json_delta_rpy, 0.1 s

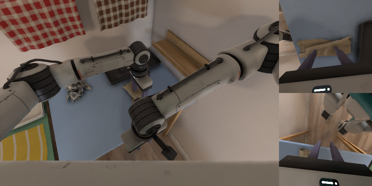R 248 -14 72, 0 0 -100, -53 85 0, 40. L 487 1 45, 0 0 -100, 86 51 0, 80. Base. Head 0 56. Camera 141 0 573, 56 0 -83, 0 -100 0

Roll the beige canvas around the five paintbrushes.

{"left": {"position": {"x": -0.7, "y": 1.7, "z": -2.5}}}
